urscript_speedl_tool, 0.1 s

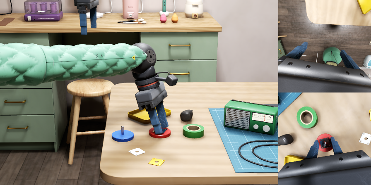R 62 530 1241, 28 95 -12, -39 0 -92, 40. L -178 312 1616, 0 100 0, -18 0 -98, 110. Camera 555, 0 32 95, 100 0 0

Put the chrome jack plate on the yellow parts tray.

speedl(in_tool([0.000, 0.000, 0.000, 0.00, 0.00, 0.00]), a=5) # right
rq_move(162) # right
speedl(in_tool([-0.002, -0.003, -0.001, 0.00, 0.00, 0.00]), a=5) # left
rq_move(0) # left
